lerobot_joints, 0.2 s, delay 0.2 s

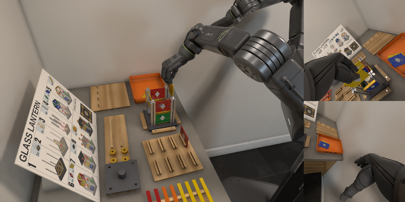R joints 11 125 12 132 98 -66 68, 400 -309 251, 0 0 -100, 95 -32 0, 81, tips 13 -10 103, 18 89 104, 3 90 105, -11 90 102, -24 88 86. L joints 130 -1 -121 82 97 -74 101, 559 -38 200, 3 -1 -100, -91 -42 -2, 0, tips 13 -34 104, 18 -45 105, 3 -45 105, -10 -45 102, -24 -42 92. Torso joints 656. Base. Camera 450 691 695, 19 -75 -64, -97 -23 -1
{"right_j1.pos": 11.2, "right_j2.pos": 125.2, "right_j3.pos": 12.2, "right_j4.pos": 131.6, "right_j5.pos": 97.7, "right_j6.pos": -66.3, "right_j7.pos": 67.5, "right_grip.pos": 100, "right_thumb_x.pos": 12.6, "right_thumb_y.pos": -10.4, "right_thumb_z.pos": 103.3, "right_index_x.pos": 17.7, "right_index_y.pos": 89.0, "right_index_z.pos": 104.3, "right_middle_x.pos": 3.3, "right_middle_y.pos": 89.6, "right_middle_z.pos": 105.3, "right_ring_x.pos": -10.5, "right_ring_y.pos": 89.9, "right_ring_z.pos": 102.2, "right_little_x.pos": -23.7, "right_little_y.pos": 87.8, "right_little_z.pos": 85.8, "left_j1.pos": 130.3, "left_j2.pos": -0.6, "left_j3.pos": -120.8, "left_j4.pos": 82.2, "left_j5.pos": 96.7, "left_j6.pos": -74.1, "left_j7.pos": 101.2, "left_grip.pos": 0, "left_thumb_x.pos": 12.6, "left_thumb_y.pos": -33.9, "left_thumb_z.pos": 104.3, "left_index_x.pos": 17.5, "left_index_y.pos": -44.8, "left_index_z.pos": 105.2, "left_middle_x.pos": 3.2, "left_middle_y.pos": -45.0, "left_middle_z.pos": 104.7, "left_ring_x.pos": -10.1, "left_ring_y.pos": -45.0, "left_ring_z.pos": 102.2, "left_little_x.pos": -23.5, "left_little_y.pos": -41.8, "left_little_z.pos": 92.2, "t1.pos": 656.5, "forward.pos": 0.0, "left.pos": 0.0, "turn_left.pos": 0.0}

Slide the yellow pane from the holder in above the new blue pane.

{"right_j1.pos": 11.2, "right_j2.pos": 125.2, "right_j3.pos": 12.2, "right_j4.pos": 131.6, "right_j5.pos": 97.7, "right_j6.pos": -66.3, "right_j7.pos": 67.5, "right_grip.pos": 100, "right_thumb_x.pos": 12.5, "right_thumb_y.pos": -10.3, "right_thumb_z.pos": 103.3, "right_index_x.pos": 17.8, "right_index_y.pos": 89.0, "right_index_z.pos": 104.3, "right_middle_x.pos": 3.3, "right_middle_y.pos": 89.6, "right_middle_z.pos": 105.3, "right_ring_x.pos": -10.6, "right_ring_y.pos": 89.9, "right_ring_z.pos": 102.2, "right_little_x.pos": -23.7, "right_little_y.pos": 87.8, "right_little_z.pos": 85.8, "left_j1.pos": 129.7, "left_j2.pos": -0.6, "left_j3.pos": -121.1, "left_j4.pos": 83.0, "left_j5.pos": 96.0, "left_j6.pos": -73.6, "left_j7.pos": 102.2, "left_grip.pos": 0, "left_thumb_x.pos": 12.1, "left_thumb_y.pos": -46.8, "left_thumb_z.pos": 99.3, "left_index_x.pos": 16.9, "left_index_y.pos": -36.5, "left_index_z.pos": 102.0, "left_middle_x.pos": 3.5, "left_middle_y.pos": -41.8, "left_middle_z.pos": 103.2, "left_ring_x.pos": -9.9, "left_ring_y.pos": -44.2, "left_ring_z.pos": 101.9, "left_little_x.pos": -23.6, "left_little_y.pos": -41.7, "left_little_z.pos": 92.2, "t1.pos": 656.5, "forward.pos": 0.1, "left.pos": 0.1, "turn_left.pos": 0.0}
